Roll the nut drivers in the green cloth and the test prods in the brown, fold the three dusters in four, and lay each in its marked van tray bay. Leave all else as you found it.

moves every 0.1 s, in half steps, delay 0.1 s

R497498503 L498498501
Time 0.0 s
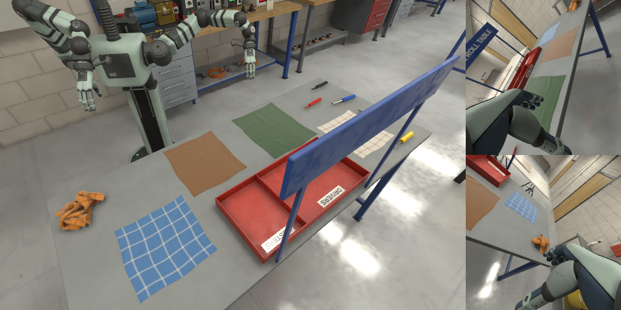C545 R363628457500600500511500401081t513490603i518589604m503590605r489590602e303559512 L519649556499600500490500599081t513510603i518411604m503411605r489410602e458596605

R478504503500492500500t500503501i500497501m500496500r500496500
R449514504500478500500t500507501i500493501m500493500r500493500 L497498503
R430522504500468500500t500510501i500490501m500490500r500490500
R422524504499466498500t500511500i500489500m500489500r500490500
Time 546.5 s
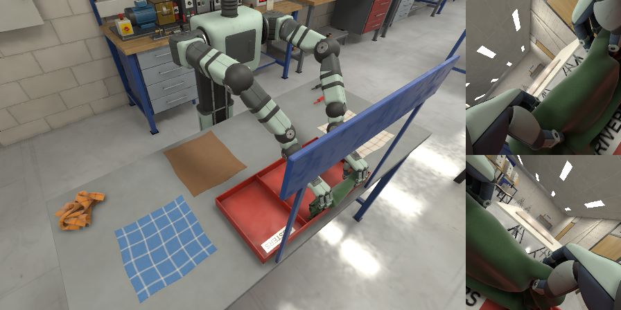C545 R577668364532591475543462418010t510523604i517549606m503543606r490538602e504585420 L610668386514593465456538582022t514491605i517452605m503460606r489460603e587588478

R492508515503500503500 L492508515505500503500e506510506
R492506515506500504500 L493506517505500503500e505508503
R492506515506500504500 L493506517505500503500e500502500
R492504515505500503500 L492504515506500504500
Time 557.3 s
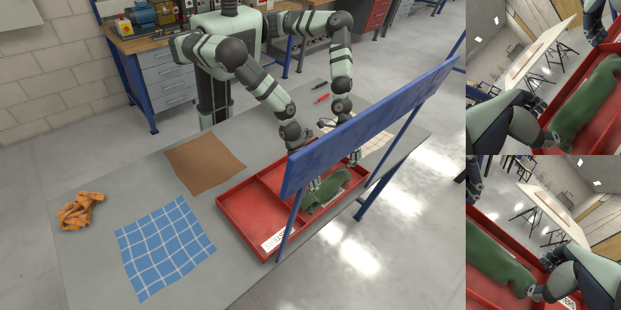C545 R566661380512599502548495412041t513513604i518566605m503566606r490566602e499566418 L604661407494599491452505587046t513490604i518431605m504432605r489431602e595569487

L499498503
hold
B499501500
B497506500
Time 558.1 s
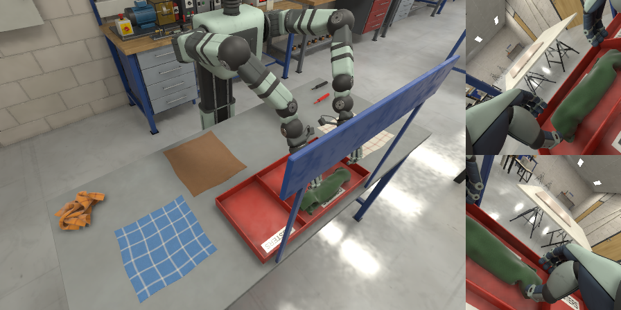C545 R569661386513599502548496412041t513513604i518566605m503566606r490566602e502566423 L608661412494599491452505587046t513490604i518431605m504432605r489431602e598569492

B483539499
B480544499
B478548499
B476552500
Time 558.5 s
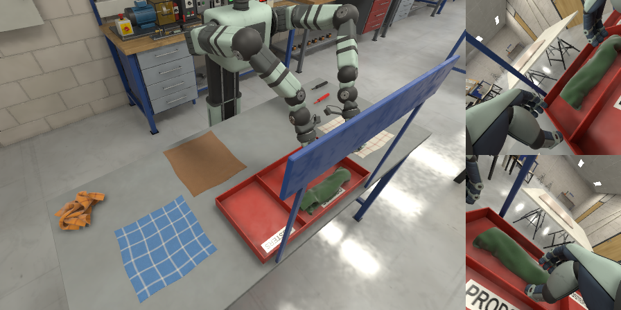C545 R579661402512599502548496412041t513513604i518566605m503566606r490566602e511566439 L617661429494599491452505588046t513490604i518431605m504432605r489431602e607569507

B474557500
B473559499
B472563499
B471564499
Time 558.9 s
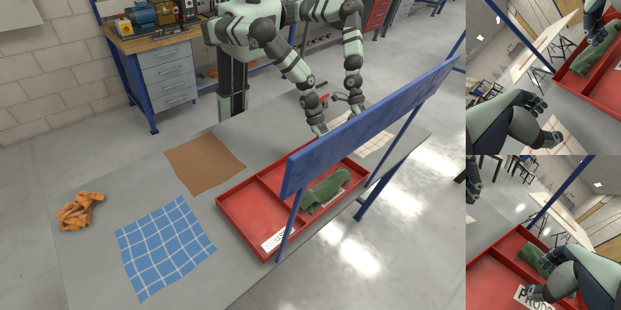C545 R594661429512599502548495412041t513513604i518566605m503566606r490566602e528566468 L633661456494599491452505588046t513490604i518431605m504432605r489431602e624569537

B471565500
B471564500
B470565499
B471564499
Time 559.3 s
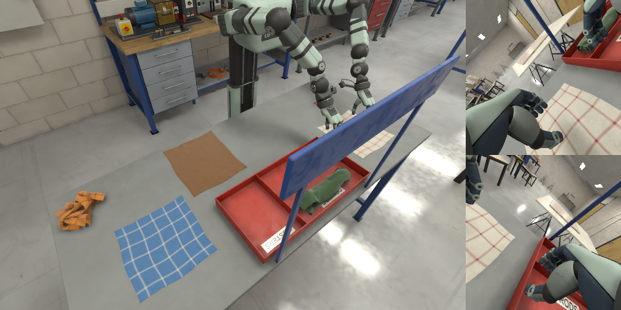C545 R608661453512599502547495412041t513513604i518566605m503566606r490566602e540566488 L647661479494599491452505588046t513490604i518431605m504432605r489431602e636569557

B472563499
B473560499
B474556500
B476552500
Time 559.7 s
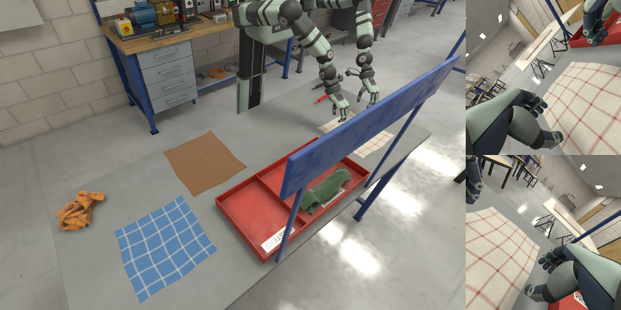C545 R625661482512599501547495412041t513513604i518566605m503566606r490566602e558566520 L664661508494599491452505588046t513490604i518431605m504432605r489431602e654569588

B478548500
B480543499
B483538499
B486532500
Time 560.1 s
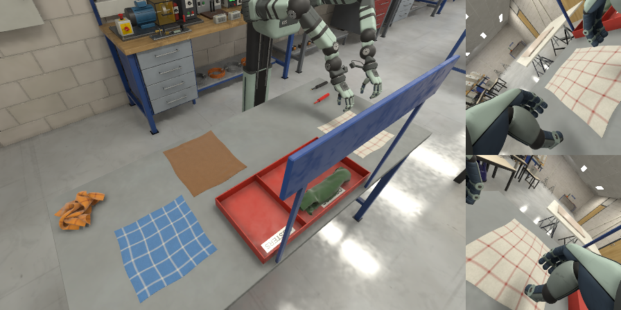C545 R635661500512599501547495412041t513513604i518566605m503566606r490566602e569566538 L674661526494599491453505588046t513490604i518431605m504432605r489431602e665569606

B488526500
B490521500
B494514500
B497507500
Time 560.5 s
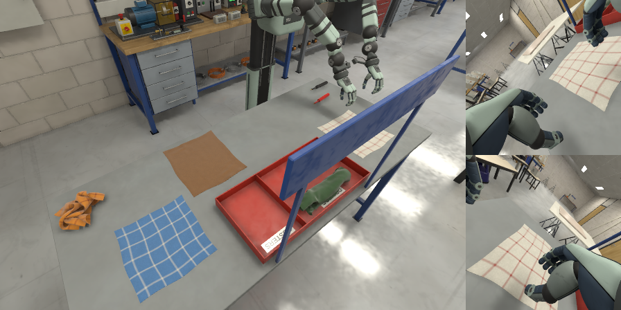C545 R641661509512599501547495412041t513513604i518566605m503566606r490566602e574566547 L679661535494599491453505588046t513490604i518431605m504432605r489431602e670569615

hold
hold
hold
hold
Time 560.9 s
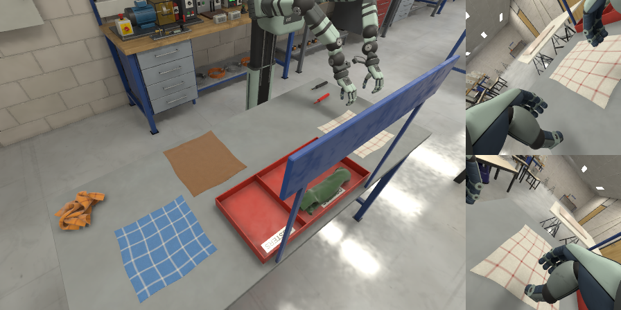C545 R640661508512599502547496412041t513513604i518566605m503566606r490566602e574566547 L679661535494599491453505588046t513490604i518431605m504432605r489431602e670569615

hold
hold
hold
hold
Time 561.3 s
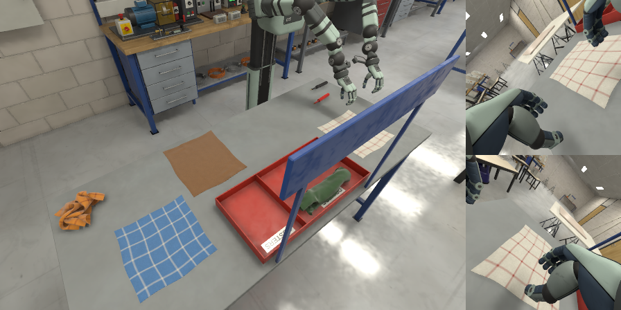C545 R641661509512599501547495412041t513513604i518566605m503566606r490566602e574566547 L679661535494599491453505588046t513490604i518431605m504432605r489431602e671569616

hold
R496500506 L496498508
R491504524499498503500 L486502534500498500500r500503500
R485508545499494503500 L474506561502496499500t500495500i500503500m500501500
